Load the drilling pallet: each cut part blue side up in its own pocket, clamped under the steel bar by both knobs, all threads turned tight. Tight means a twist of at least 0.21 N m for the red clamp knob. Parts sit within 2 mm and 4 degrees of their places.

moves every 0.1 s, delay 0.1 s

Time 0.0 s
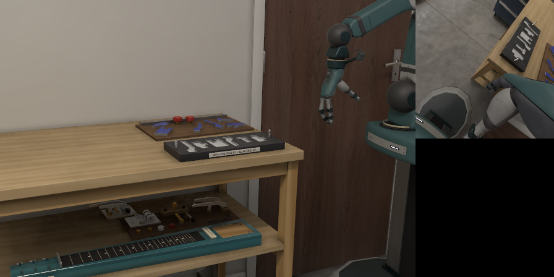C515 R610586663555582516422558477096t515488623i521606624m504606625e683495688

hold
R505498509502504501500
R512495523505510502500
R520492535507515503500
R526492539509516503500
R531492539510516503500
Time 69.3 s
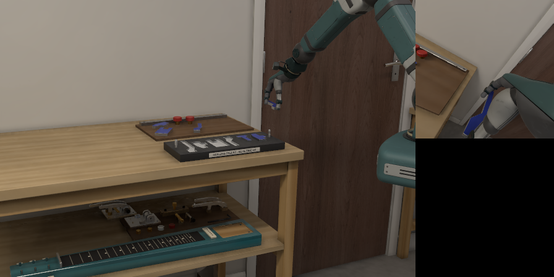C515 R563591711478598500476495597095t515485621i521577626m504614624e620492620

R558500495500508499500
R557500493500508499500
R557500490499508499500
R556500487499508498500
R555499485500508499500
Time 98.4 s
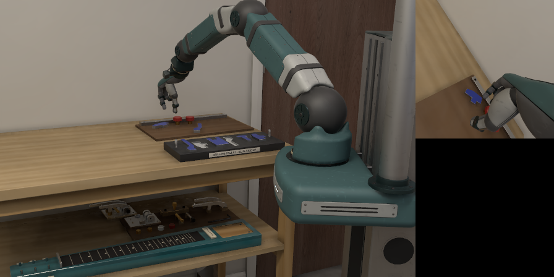C515 R463592694509599508436499577031t515515625i515579625m506544575e524518596

R494519530
R497514515502499500500
hold
R499500501
hold
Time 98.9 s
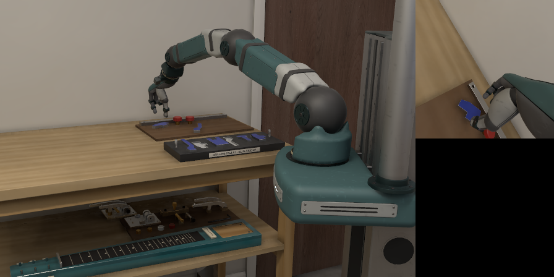C515 R458597700509599510435498576031t515515625i515579625m506543575e520531600

hold
hold
hold
R501509500500501500500
R502517500500502501500
R502521500
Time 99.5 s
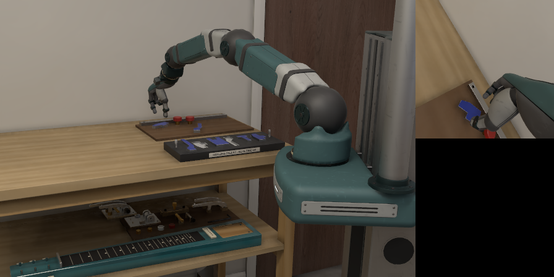C515 R458600700508599510435498576031t515515625i515579625m506543575e520533601

R501517500500502501500
R501514500
R501510500500501501500
R501505500
hold
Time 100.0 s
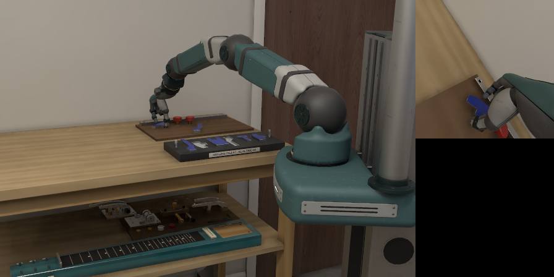C515 R458607701507599509437498578031t515515625i515578625m506543575e520535602

hold
R500500500
Rt500507500i500494500
Rt500502500i500498500
Rt500503500i500497500m500500498
Rt500503500i500497500m500500497
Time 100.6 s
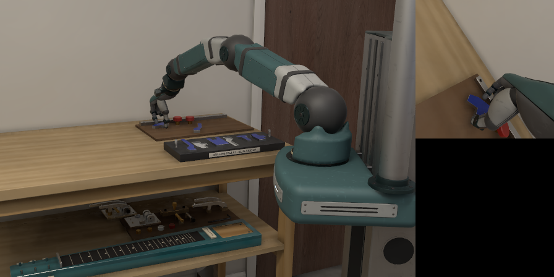C515 R458607701507599509437498578026t515518625i515576625m506543574e520535602

hold
Rm500500498
Rt500503500i500498500m500500498
Rt500503499i500498499
Rt500503499i500497499
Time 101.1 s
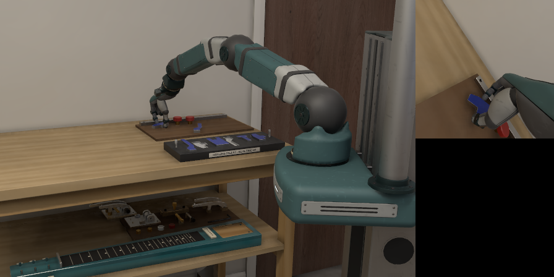C515 R458607701507599509437498578021t515521625i515572625m506543571e520535602

Rt500503500
R499500500500499499500i500498500
R497500498501495496500
R495500497502489492500t500502499
R494501496502487490500t500502499i500497500
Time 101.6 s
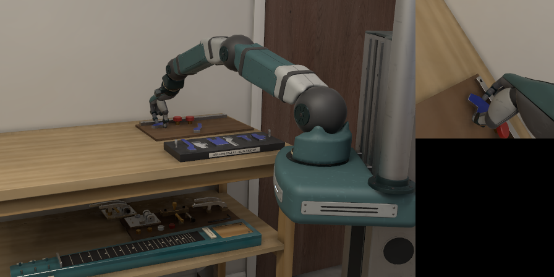C515 R458607700509599512433497575020t515523625i515572625m506543570e519534601

R494501496503486490500
R494500496504487490500
R494500496504487490500
R494501496504487489500
R494501496505487489500
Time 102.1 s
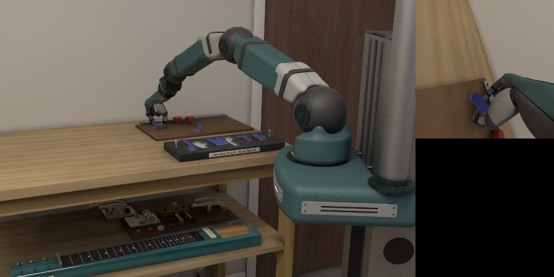C515 R457607698517594529417498556019t515523624i515572625m506543570e519528598

R494501495506488490500
R494501495507488490500
R494501495508488489500
R494501495508489489500
R494502495509490490500
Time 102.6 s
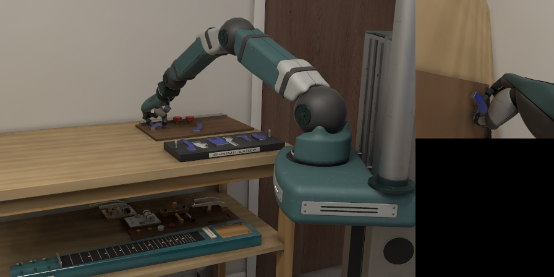C515 R455608695518584551407498536019t515523624i515571625m506543570e518522595

R495502495509491490500
R497501496505494494500t500501500i500499500
Rt500499500i500501500
R499500500500500500500t500496500i500503500
Rt500496500i500504500
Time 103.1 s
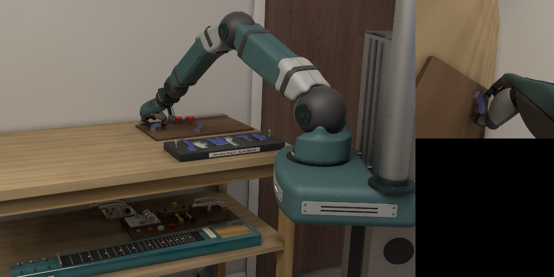C515 R455608693515576564403499525020t515522624i515572625m506543570e518520593

R500500500
Rt500498500m500500502
Rt500498500i500501500m500500503
Rm500500503
Rm500500502
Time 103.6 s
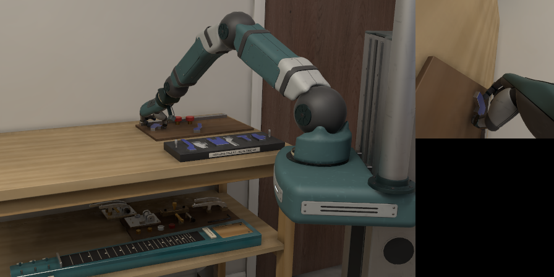C515 R455608693515576564403498525027t515518624i515576625m506543573e518520593

Rm500500502
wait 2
R500494500499501501500
R500489501497503503500t500494500i500506500
R500488502494506506500t500482500i500518500
R501492502491509509500t500482500i500518500
R501495502490511511500
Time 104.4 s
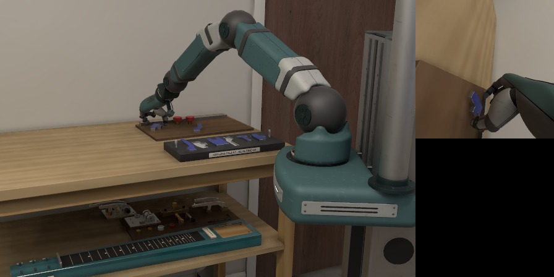C515 R454604693517581556405498531042t515508624i515587626m506543574e519520594

R501496502491512512500
R501496502492513511500
R502498502492513511500
R502498502493513511500
R501498502494514511500
